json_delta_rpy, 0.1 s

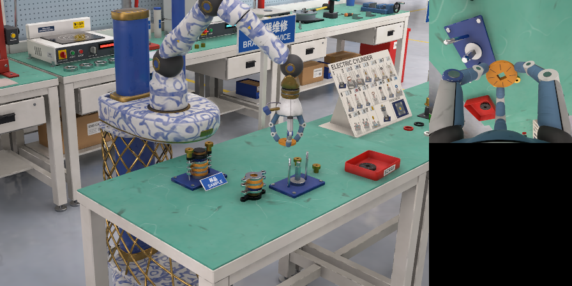R 526 130 137, -1 0 -100, -72 69 1, 53, tips 0 -32 146, 31 18 146, -31 18 146. Base. Camera 1769 -1375 848, -68 64 -35, 68 73 1

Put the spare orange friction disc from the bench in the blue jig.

{"arm": {"position": {"x": 20.3, "y": -8.3, "z": 0.4}, "rotation": {"roll": 0.3, "pitch": -0.3, "yaw": -4.1}, "grip": 0.27}}
